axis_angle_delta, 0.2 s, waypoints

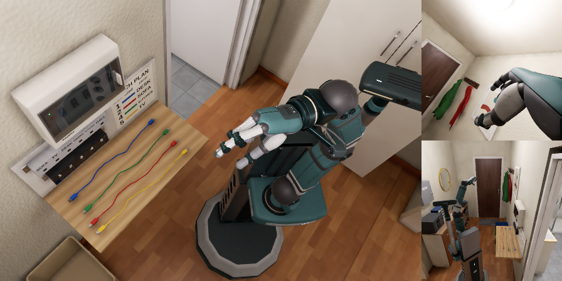R 212 -331 878, 39 -72 -57, 8 -59 80, 45, tips 15 5 124, 16 86 125, 6 44 75. Base. Camera 447 -439 1373, -47 13 -87, 7 99 11

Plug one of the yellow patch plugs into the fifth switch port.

position: 0.8 -4.5 -2.4; rotation: 0.66 -0.65 -0.39 3.8; gripper: 2.8; thumb: 0.0 1.3 0.0; index: 0.0 -1.2 0.0; middle: 0.0 0.0 0.0
base: 0.0 0.0 0.0
